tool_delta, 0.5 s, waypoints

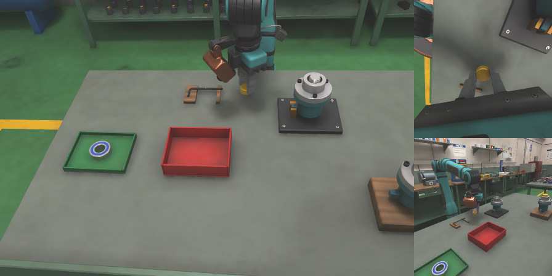R 60 615 761, 1 100 0, 44 -1 -90, 31. Camera 662, -5 73 68, 100 7 0

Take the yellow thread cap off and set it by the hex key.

R494492529501499503469
